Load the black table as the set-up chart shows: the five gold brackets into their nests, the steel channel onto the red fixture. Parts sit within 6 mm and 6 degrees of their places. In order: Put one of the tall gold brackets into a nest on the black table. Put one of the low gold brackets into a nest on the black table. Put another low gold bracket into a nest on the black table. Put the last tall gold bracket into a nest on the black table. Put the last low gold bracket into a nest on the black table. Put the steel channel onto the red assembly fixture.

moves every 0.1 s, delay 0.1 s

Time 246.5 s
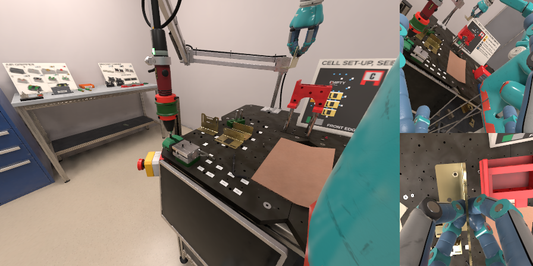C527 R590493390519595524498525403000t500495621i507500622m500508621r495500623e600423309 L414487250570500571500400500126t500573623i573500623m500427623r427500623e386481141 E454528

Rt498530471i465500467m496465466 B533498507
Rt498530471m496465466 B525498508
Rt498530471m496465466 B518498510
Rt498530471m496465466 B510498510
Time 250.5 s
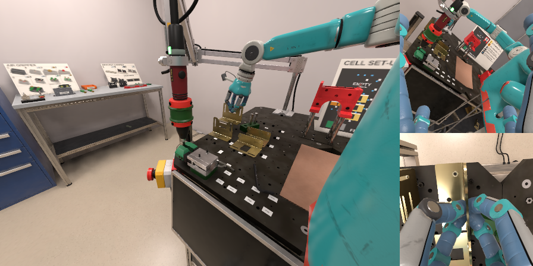C527 R536545389483596521598517501000t500495621i507500622m500508621r495500623e602480334 L414487250570500571500400500126t500573623i573500623m500427623r427500623e385481141 E454528

R500500499t497530469m493465466
Rt497530469m493465466
Rt497530469m493465466
R501501499501500500500t497530469m493465466
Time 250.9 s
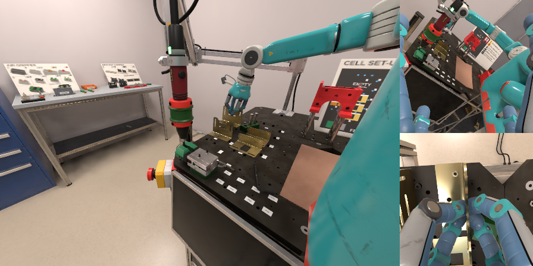C527 R537549389483596521598518501000t500495621i507500622m500508621r495500623e602482334 L414487250570500571500400500126t500573623i573500623m500427623r427500623e385481141 E454528

R502507499501500499500t496530469m493465466
R503511499501500499500t496530469m493465466
R502512499t496530469m493465467
R501510499t496530469i468500473m493465467
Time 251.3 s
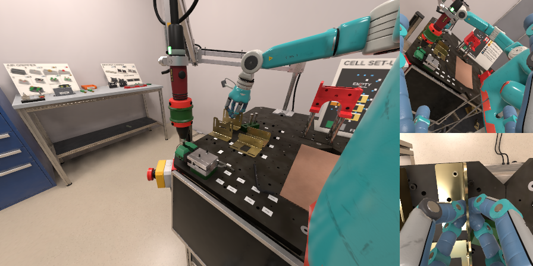C527 R537553389484596522599516502000t500495621i507500622m500508621r495500623e602484334 L414487250570500571500400500126t500573623i573500623m500427623r427500623e385481141 E454528

R501507499t496530469m493465467
R501504500t498518486i482500488m497479485r524500481
R501501501t500499500i499500500m500499500r501500500
R501499501t500499500i501500500m500501500r499500500
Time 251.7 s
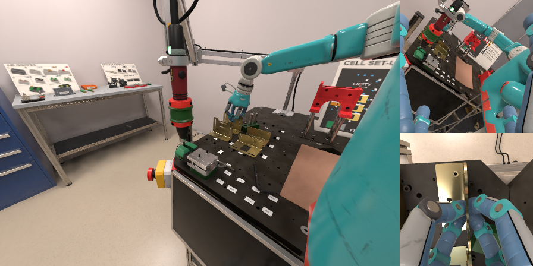C527 R537556389484596522599516502000t500495621i507500622m500508621r494500623e602486334 L414487250570500571500400500126t500573623i573500623m500427623r427500623e385481141 E454528

Rt500498500i502500500m500503500r497500500
Rt500498499i503500499m500503499r497500499
Rt500492500i509500500m500509500r489500499
Rt500488501i511500500m500512501r486500499
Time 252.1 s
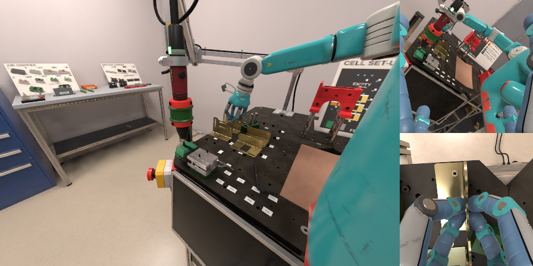C527 R538556389484596522599516502008t500491621i510500622m500511621r491500623e602486334 L414487250570500571500400500126t500573623i573500623m500427623r427500623e385481141 E454528

Rt500489502m500510502r489500500
Rt500495501i505500500m500503501r495500500
R500496500t500501501i500500501m500498501r501500501
R500484500t500505498i494500498m500494498r506500498
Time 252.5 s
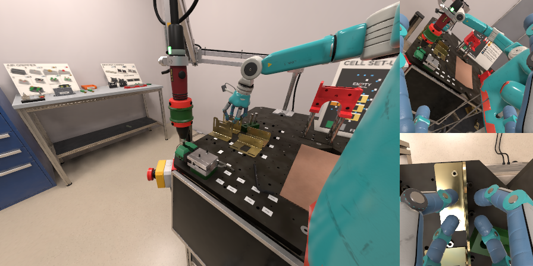C527 R538556389484596522599516502028t500480623i520500622m500521623r480500623e602486334 L414487250570500571500400500126t500573623i573500623m500427623r427500623e385481141 E454528

R500469499501499499500t500502500i499500500m500498500r501500500
R500458499502495497500t500506498i492500497m500492497r508500497
R500455498504490496500t500512495i484500492m500483492r516500492
R500454499505486495500t500501500i499500500m500498500r501500500
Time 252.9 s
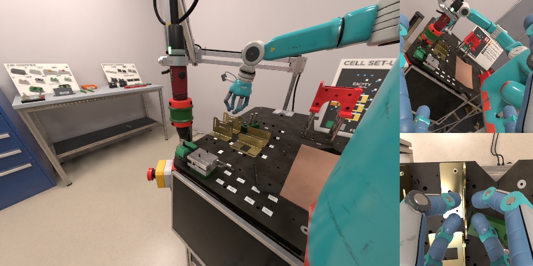C527 R538543389485596524599514507017t500485622i515500621m500515621r485500621e603480334 L414487250570500571500400500126t500573623i573500623m500427623r427500623e385481141 E454528

R501455499506485494500t500495502i506500503m500506503r494500503
R501460499505487494500
R500467499504490495500
R500480499502494497500r498500501
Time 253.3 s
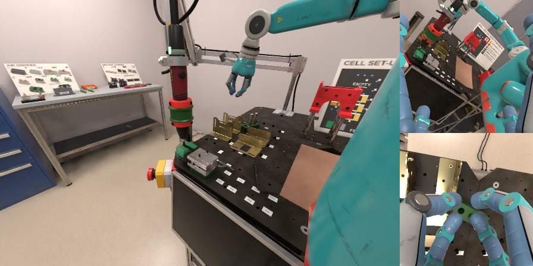C527 R538526389488595529596504527020t500483623i516500622m500516623r484500623e604468333 L414487250570500571500400500126t500573623i573500623m500427623r427500623e385481141 E454528

hold
hold
R500498500500500500500
hold
hold
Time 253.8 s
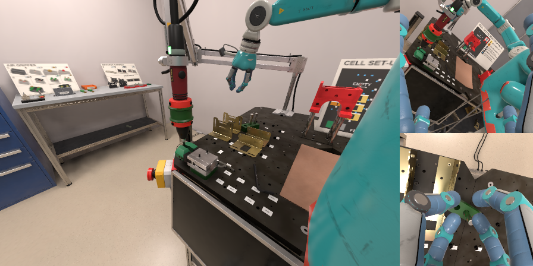C527 R537523389488595529595502531022t500483623i518500623m500518623r482500623e604466332 L414487250570500571500400500126t500573623i573500623m500427623r427500623e385481141 E454528

B496500496
B489500490
B480500480
R504497498 B471500470
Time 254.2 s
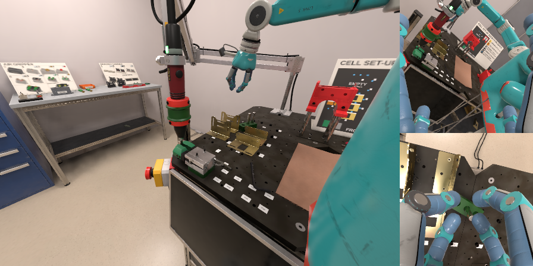C527 R537523389489595529595502531022t500483623i518500623m500518623r482500623e603466333 L414487250570500571500400500126t500573623i573500623m500427623r427500623e385481141 E454528

R504498498 L503498498 B463500460
B456500452
R502498499 L501499500 B449500443
B442501435
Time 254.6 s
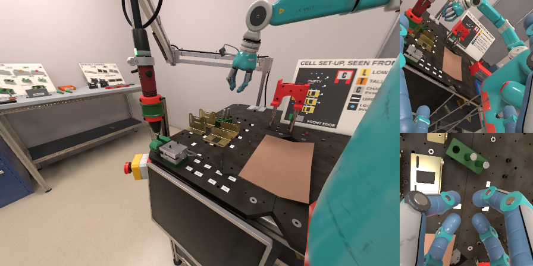C527 R538523389489595529595502531022t500483623i518500623m500518623r482500623e600466335 L414487250571500571500400500126t500573623i573500623m500427623r427500623e384481141 E454528

B437501427
B434500422
R501499500 L500498500 B431501415
B429501411
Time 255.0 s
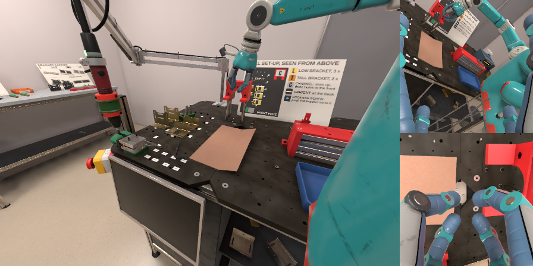C527 R538522389489595529595502531022t500483623i518500623m500518623r482500623e604465332 L414487250570500571500400500126t500573623i573500623m500427623r427500623e385481141 E454528

L501498499 B430501411
B431500410
B433501408
B436502410
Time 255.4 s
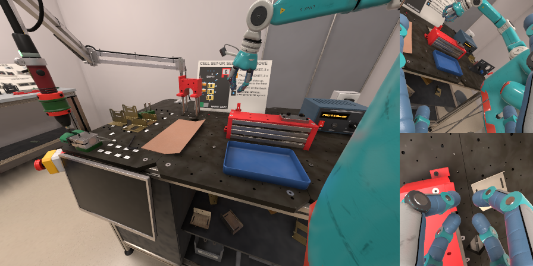C527 R538523389488595529595502531022t500483623i518500623m500518623r482500623e598465337 L414487251570500571500400500126t500573623i573500623m500427623r427500623e384481141 E454528

B440501415
B445500421
B451500426
R499499500 B458500433
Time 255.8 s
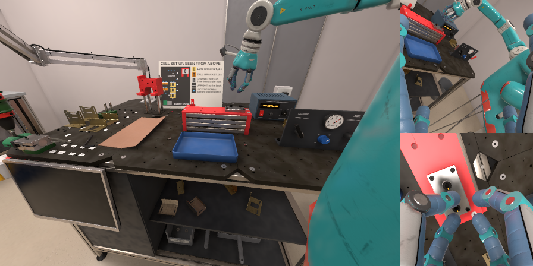C527 R538523389488595529595502531022t500483623i518500623m500518623r482500623e600465336 L414487251570500571500400500126t500573623i573500623m500427623r427500623e384481141 E454528

B466499441
R498499501 B474499449
B482499458
L499499500 B491499471
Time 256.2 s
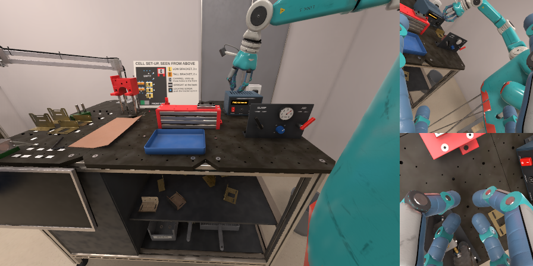C527 R538523389488595529595502531022t500483623i518500623m500518623r482500623e604465332 L414487251570500571500400500126t500573623i573500623m500427623r427500623e385481142 E454528

R498498500
hold
R498499500 L499499499
hold
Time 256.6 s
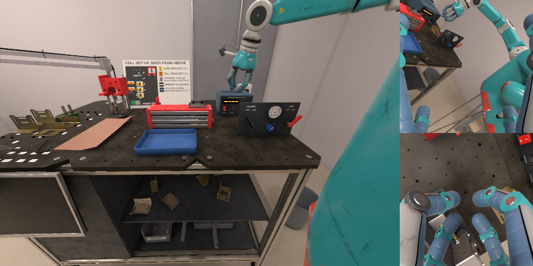C527 R538523389489595529595502531022t500483623i518500623m500518623r482500623e604466332 L414487250570500571500400500126t500573623i573500623m500427623r427500623e386481141 E454528

hold
hold
hold
hold
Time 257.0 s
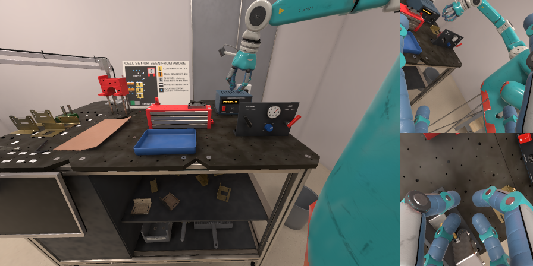C527 R537523389489595529595502531022t500483623i518500623m500518623r482500623e604466332 L414487250570500571500400500126t500573623i573500623m500427623r427500623e385481141 E454528

hold
R512502511502494497500 B500500500
R523505523504488495500 L500499500
R529506528505485493500
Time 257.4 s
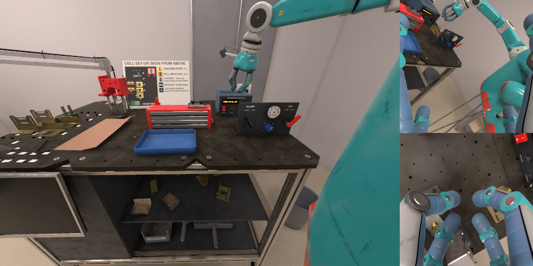C527 R541524392490595530593499536022t500483623i518500623m500518623r482500623e604466332 L414487250570500571500400500126t500573623i573500623m500427623r427500623e385481141 E454528

R531505529506484492500
R531506529506484492500
R531506530505485492500
R530507530505485492500
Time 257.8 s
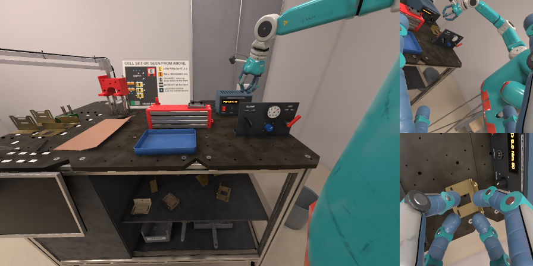C527 R552526403492593535583487554022t500483623i518500623m500518623r482500623e605466331 L414488250570500571500400500126t500573623i573500623m500427623r427500623e385481141 E454528

R529508528505485492500
R521515519504487493500
R511521510503491494500
R504516503502496497500
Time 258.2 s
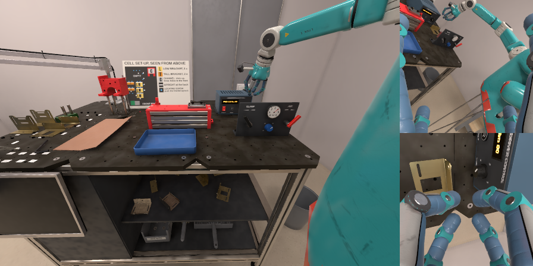C527 R565533415495592539567473570022t500483623i518500623m500518623r482500623e604470332 L414488250570500571500400500126t500573623i573500623m500427623r427500623e385481141 E454528

R501504501
hold
hold
R506515504496501499500
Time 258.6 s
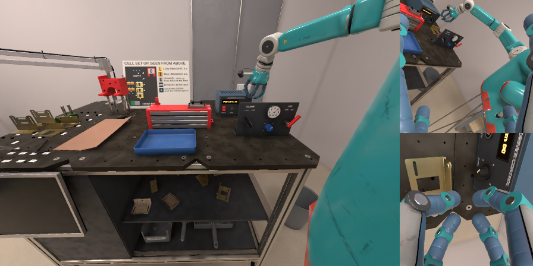C527 R565536415496591541565471571022t500483623i518500623m500518623r482500623e604473333 L414488250570500571500400500126t500573623i573500623m500427623r427500623e385481141 E454528

R512532508493501499500
R513542510491501499500
R511542509492502499500t500504500i496500500m500496500r504500500
R506537506t500505500m500495500r505500500
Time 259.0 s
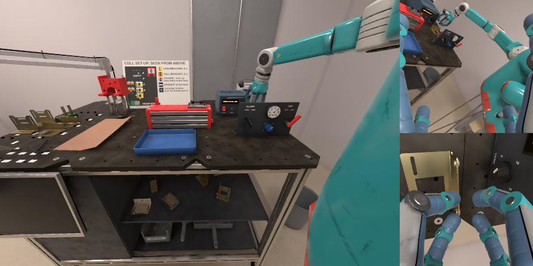C527 R569548418498595532565477572022t500483623i518500623m500518623r482500623e600483336 L414488250570500571500400500126t500573623i573500623m500427623r427500623e385481141 E454528

R502529503i495500500m500495500r505500500
R501515501t500505500i495500500m500495500r505500500 L501498499
R501504500500500500500t500505500i495500500m500495500r505500500
Ri495500500m500494500r505500500
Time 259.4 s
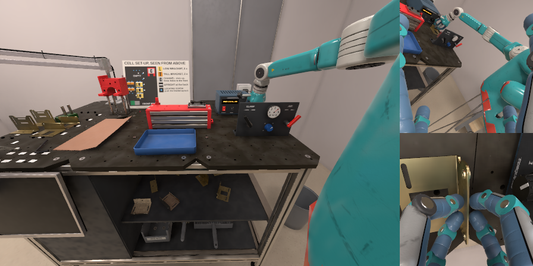C527 R570561419499596528566480572011t500488623i512500623m500512623r488500623e594491338 L414487250570500571500400500126t500573623i573500623m500427623r427500623e385481141 E454528

Rt500505500i495500500m500494500r506500500
Rt500500499i498500500m500494500r502500500
Rt500512492i482500488m500482488r518500488
R500496500t500523482i467500471m500467470r533500471
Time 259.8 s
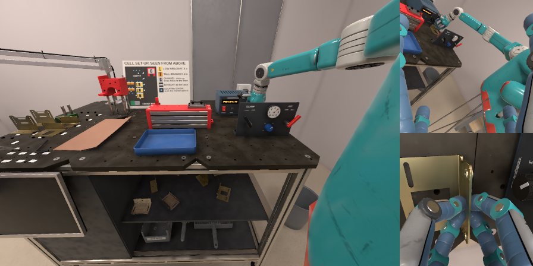C527 R570561419499596528566480572005t500491623i510500624m500509625r490500624e594491338 L414488250570500571500400500126t500573623i573500623m500427623r427500623e385481141 E454528

R500482499t500530474i460500456m500460453r541500454
R500466499t500528476i462500459m500461456r540500456
R498455498500502500500i463500461m500462458r538500458
R493450497498504501500
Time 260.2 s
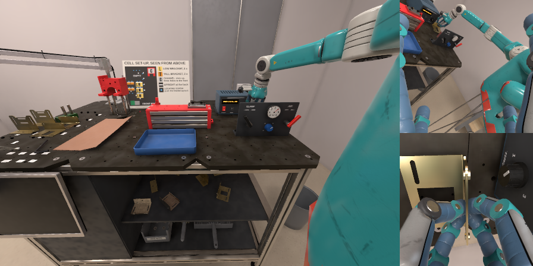C527 R570552419499596528566480572000t500494621i507500621m500506622r493500622e596487337 L414488250570500571500400500126t500573623i573500623m500427623r427500623e385481141 E454528

R484453493496507501500
R473460488495509502500
R464470484495510502500
R459478482495511501500
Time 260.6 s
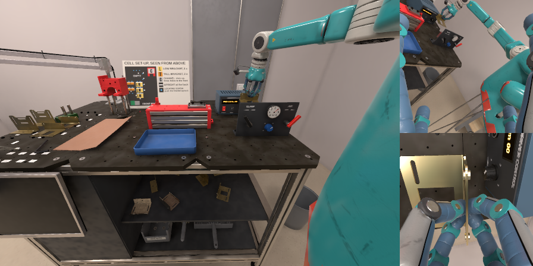C527 R562534416500597523575485565000t500494621i506500621m500506622r493500622e596479338 L414488250570500571500400500126t500573623i573500623m500427623r427500623e385481141 E454528

R456483481494511501500
R456484482494511501500
R456485481495511501500
R456485481495511500500
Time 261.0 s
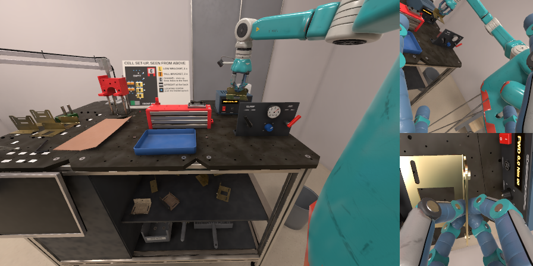C527 R542528408501599515584491553000t500494621i507500621m500506622r493500622e588479342 L414488250570500571500400500126t500573623i573500623m500427623r427500623e385481141 E454528

R456485481495511500500
R455484482495511500500
R456485482495511500500
R459485483495511500500t500526478m500462457r538500457
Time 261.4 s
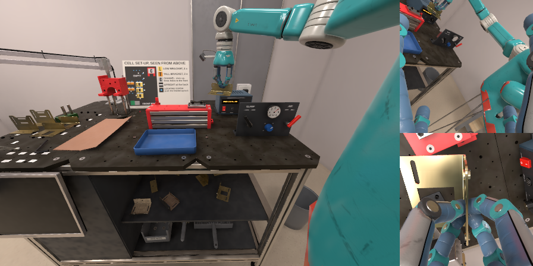C527 R525523401503600509591494541000t500494621i506500621m500506622r493500622e576480347 L414488250570500571500400500126t500573623i573500623m500427623r427500623e385481141 E454528

R465487485496509500500
R473489488497507500500e478494503
R485493492498504500500
hold
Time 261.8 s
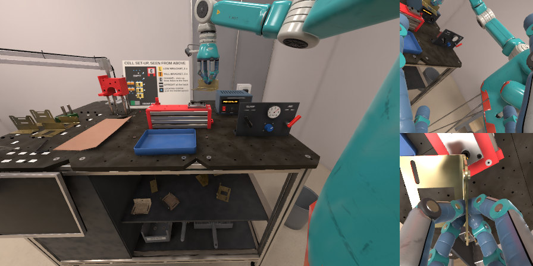C527 R509518394504600502596495527000t500494621i506500621m500506622r493500622e563479349 L414488250570500571500400500126t500573623i573500623m500427623r427500623e385481141 E454528

hold
hold
B501500501
B506500508
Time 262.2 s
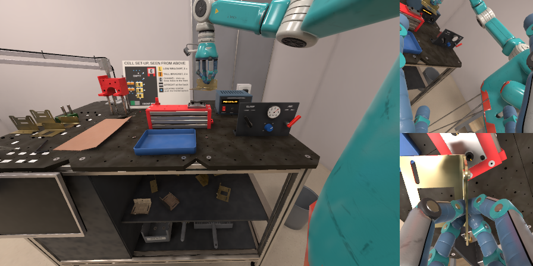C527 R508517394504600501596496527000t500494621i506500621m500506622r493500622e562479349 L414488250570500571500400500126t500573623i573500623m500427623r427500623e385481141 E454528

B517500520
R498499501 B529501538
R495500502 L497500501 B540502555
B549504567
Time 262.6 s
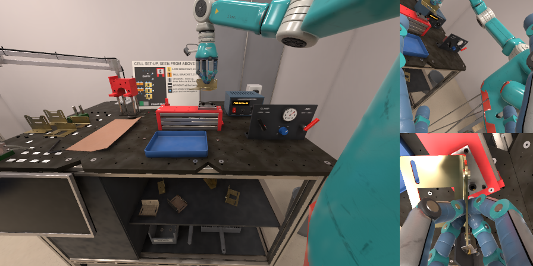C527 R508517394504600501596496527000t500494621i506500621m500506622r493500622e566479347 L414487250570500571500400500126t500573623i573500623m500427623r427500623e385481142 E454528

R498498500 L499499499 B556505573
B561507573
Ri464500462m499462456r538500456 B563509570
L498499499 B562510563
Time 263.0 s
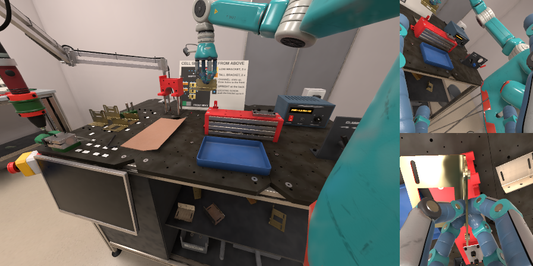C527 R508518394504600501596496527000t500494621i506500621m500506622r493500622e561479349 L414487250570500571500400500126t500573623i573500623m500427623r427500623e385481141 E454528

B558512549
R503497499 B551513535
L502498499 B541514524
R502497498 B530515512
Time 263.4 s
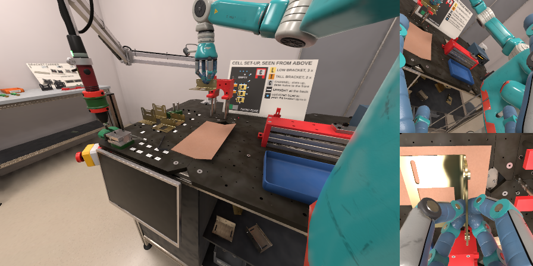C527 R508518394504600501596496527000t500494621i507500621m500506622r493500622e566479346 L414488250570500571500400500126t500573623i573500623m500427623r427500623e386481141 E454528

R504496497 L503497498 B517516498
L504497498
hold
hold
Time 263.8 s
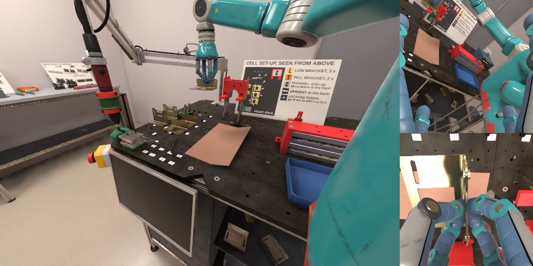C527 R509517394505600501596495527000t500494621i507500621m500506622r493500622e561478349 L414487250571500571500400500126t500573623i573500623m500427623r427500623e386481140 E454528

hold
R499499500
hold
hold
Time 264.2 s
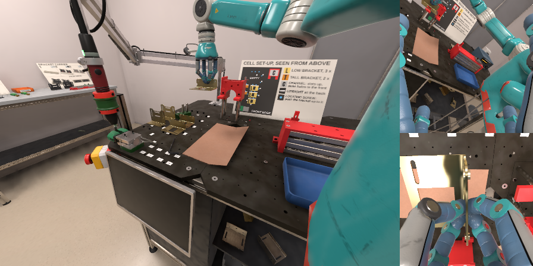C527 R508517394504600501596496527000t500494621i507500621m500506622r493500622e562478349 L414488250570500571500400500126t500573623i573500623m500427623r427500623e386481141 E454528

hold
Rt500525479i464500463m499462455r539500455
hold
R495500497 B500500500
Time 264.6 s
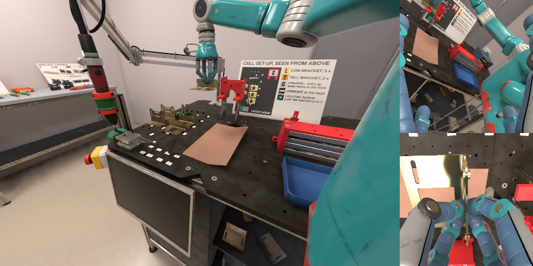C527 R508517394504600501596496527000t500494621i507500621m500506622r493500622e562479349 L414488250570500571500400500126t500573623i573500623m500427623r427500623e385481141 E454528

R482506490
R466514486
R459517480
R456516477501500500500 L502497496
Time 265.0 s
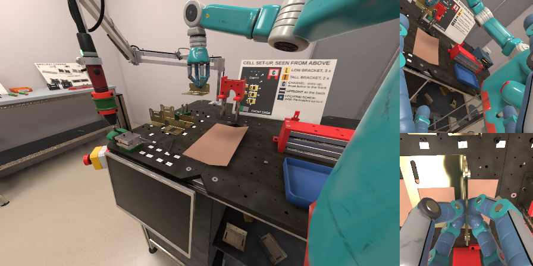C527 R501521391504600501596496527000t500494621i507500621m500506622r493500622e558481349 L414488250570500571500400500126t500573623i573500623m500427623r427500623e386481141 E454528

R453519479
R452520479
R454519479
R459522480
